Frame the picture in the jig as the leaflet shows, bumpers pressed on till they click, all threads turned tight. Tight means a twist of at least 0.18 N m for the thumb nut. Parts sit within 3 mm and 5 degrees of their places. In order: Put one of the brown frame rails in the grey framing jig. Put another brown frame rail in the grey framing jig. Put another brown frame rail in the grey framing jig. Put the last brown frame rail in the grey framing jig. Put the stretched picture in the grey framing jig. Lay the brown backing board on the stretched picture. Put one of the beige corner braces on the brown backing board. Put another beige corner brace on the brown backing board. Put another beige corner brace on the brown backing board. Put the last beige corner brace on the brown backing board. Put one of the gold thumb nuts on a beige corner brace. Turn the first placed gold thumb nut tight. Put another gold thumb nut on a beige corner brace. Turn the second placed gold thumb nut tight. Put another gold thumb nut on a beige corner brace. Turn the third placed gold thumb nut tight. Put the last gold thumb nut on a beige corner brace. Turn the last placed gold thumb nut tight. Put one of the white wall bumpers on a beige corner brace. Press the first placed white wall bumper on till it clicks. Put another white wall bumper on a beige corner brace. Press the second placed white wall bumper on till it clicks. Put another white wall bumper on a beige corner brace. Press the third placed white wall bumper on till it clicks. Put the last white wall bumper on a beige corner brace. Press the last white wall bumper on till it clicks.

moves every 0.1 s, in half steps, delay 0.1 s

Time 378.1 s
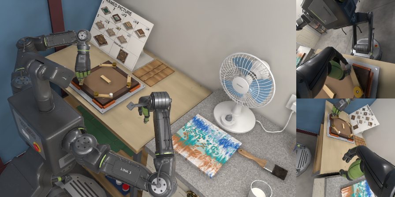C544 R520747475500600499473501596031t515524624i523570625m506570625r490541566l479539559e536737390 L439777564500600500499500600006t515469624i516441625m507455564r490458558l479459552e371745582

L500500500
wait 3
L504500495
L506502492
L504504495
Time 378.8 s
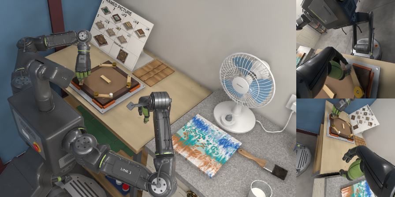C544 R520747476500600499473501596031t515524624i523570625m506570625r490541566l479539559e536737390 L440777564500600500499500600006t515469624i516441625m507455565r490458558l479459553e371745582

L501506498
L500504500
L498504499
L498504499
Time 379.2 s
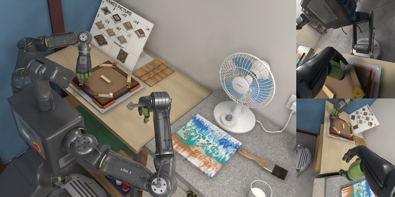C544 R520747476500600499473501596031t515524624i523570625m506570625r490541566l479539559e536737390 L440779563500600500499500600006t515469624i516441625m507455565r490458558l479459553e372746582

L498504499
hold
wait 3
Lt501492498i501507498m500501501r500500501l500501501
L500500500t502487496i502512496
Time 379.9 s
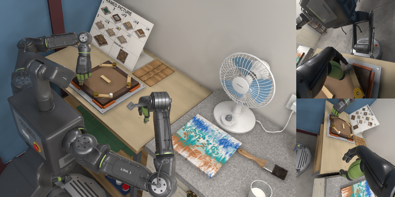C544 R520747475500600499473501596031t515524624i523570625m506570625r490541566l479539559e536737390 L440780563500600500499500600006t515469624i516441625m507455565r490458558l479459553e372746582

L500502500t502482494i503516494m500500499r500500499l500500499
L498504499i503517494r500500498
Lt501487496i502513495
Lt501496499i500504499m500500501r500500501l500500501
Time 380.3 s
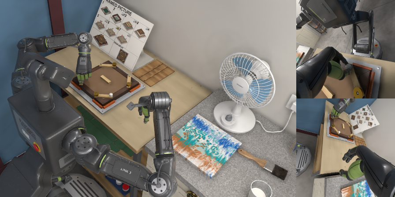C544 R520747476500600499473501596031t515524624i523570625m506570625r490541566l479539559e536737390 L440780563500600500499500600004t515467624i517442625m507456565r490458558l478459552e372747582

Lt501502500i499499500
Lt501503500i499497500
Lt500503500i499496500
Lt500502500i500497500
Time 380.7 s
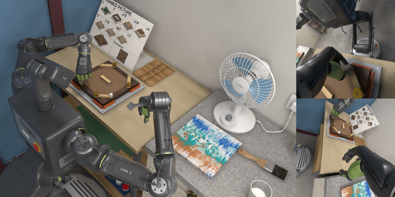C544 R520747475500600499473501596031t515524624i523570625m506570625r490541566l479539559e536737390 L440780563500600500499500600008t515471624i516440625m507456565r490458559l478459553e372747582

Lt500501500i500497500m500501501r500500501l500501501
Li500498500m500502504r500502503l501502503
Lr500501504l501501504
L497494500m500501504r500501505l501500504
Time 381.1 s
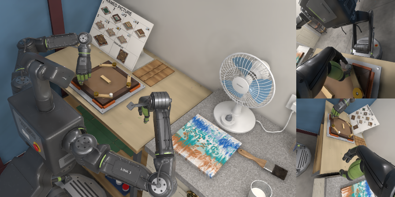C544 R520747475500600499473501596031t515524624i523570625m506570625r490541566l479539559e536737390 L440780563500600500499500600010t515472624i516436626m507457567r490458560l478460554e372747582

L496490499t500495500i500505500m499499506r500501504l500500504
L497488498
L498488499i500506500
L498488499t500502500i501506500
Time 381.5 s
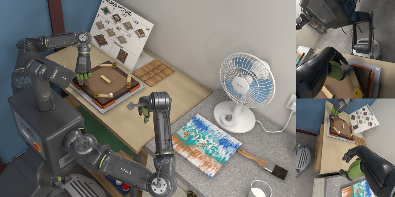C544 R520747476500600499473501596031t515524624i523570625m506570625r490541566l479539559e536737390 L439779563500600500499500600006t515469624i516440626m506457574r490460566l479461560e371746582

L498488499i501506500
L500490500i501506500
L500494500t500493499i501507498m500500499
L498500499t502477493i504520490m500500497r500499498l500500498
